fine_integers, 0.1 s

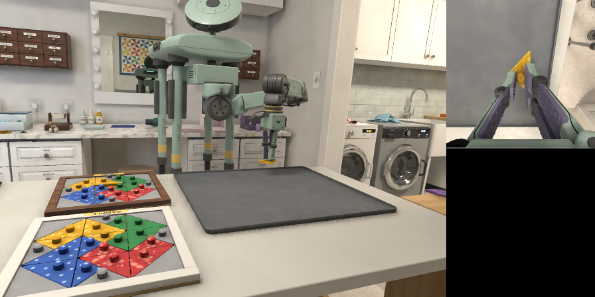R 558 47 80, 0 1 -100, -98 18 0, 12. Base. Camera 1373 -589 293, -86 47 -19, 47 88 4
55802,4687,7968,-20135,24054,87,1238,0,0,0

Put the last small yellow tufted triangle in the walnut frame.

55307,-974,8368,-20166,24095,10,0,5,6,0
